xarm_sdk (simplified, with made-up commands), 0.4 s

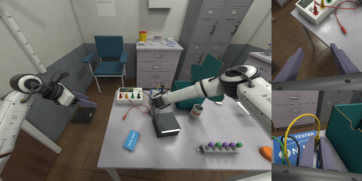R 633 -383 68, 66 -59 -46, -67 -74 0, 12. L 575 120 164, 34 -48 -81, -82 -57 0, 70. Base. Camera 150 -21 559, 74 -20 -64, -26 -96 0
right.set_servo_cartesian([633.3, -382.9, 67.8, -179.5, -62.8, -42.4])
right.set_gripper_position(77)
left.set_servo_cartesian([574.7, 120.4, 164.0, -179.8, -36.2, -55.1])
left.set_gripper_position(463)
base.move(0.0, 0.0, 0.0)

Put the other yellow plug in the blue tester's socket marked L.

right.set_servo_cartesian([632.3, -383.9, 44.6, -179.9, -60.2, -42.0])
right.set_gripper_position(2)
left.set_servo_cartesian([576.1, 119.7, 162.8, -179.9, -36.0, -55.0])
base.move(0.2, -0.1, 0.0)
